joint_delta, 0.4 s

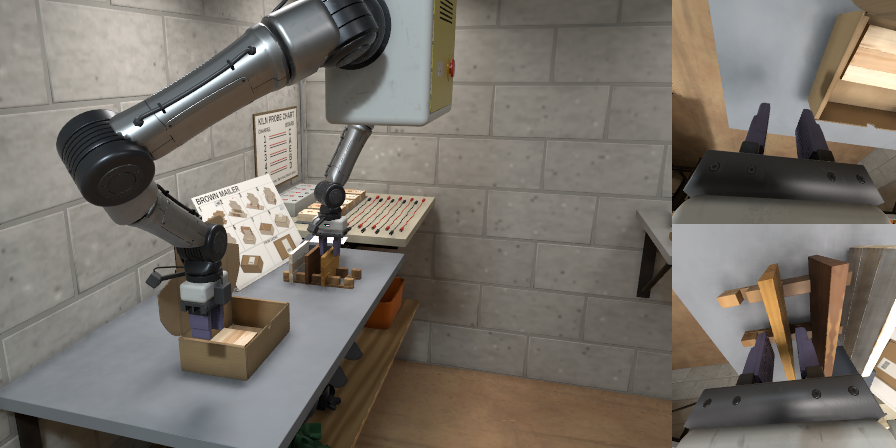R joints 51 64 -119 88 59 -29 -44, 296 -473 97, 0 0 -100, 100 1 0, 30. L joints 57 40 -118 107 44 -57 90, 316 194 147, 0 1 -100, 2 -100 -1, 34. Torso joints 636. Base. Camera -247 1085 639, 31 -91 -27, -95 -32 -1

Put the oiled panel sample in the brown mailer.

R490488501481504510499470 B500500500
